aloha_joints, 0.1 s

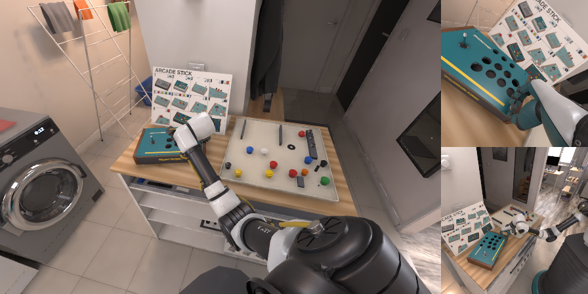R joints 30 9 94 -8 -89 26, 563 -330 75, 1 1 -100, 87 -49 0, 13, tips 14 33 124, 23 61 125, 6 62 125, -9 40 59, -21 40 54. Torso joints 364. Base. Head -38 42. Camera 71 -55 611, 57 -45 -69, -61 -79 2
[0.518, 0.148, 1.640, -0.147, -1.547, 0.447, 0.13, 0.014, 0.033, 0.124, 0.023, 0.061, 0.125, 0.006, 0.062, 0.125, -0.009, 0.040, 0.059, -0.021, 0.040, 0.054, 0.364, 0.000, 0.000, 0.000, -0.662, 0.733]

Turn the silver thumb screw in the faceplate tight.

[0.604, 0.028, 1.462, -0.507, -1.637, 0.855, 0.00, 0.017, 0.047, 0.119, 0.022, 0.052, 0.122, 0.005, 0.054, 0.121, -0.010, 0.040, 0.058, -0.021, 0.040, 0.053, 0.364, 0.000, 0.000, 0.000, -0.661, 0.733]
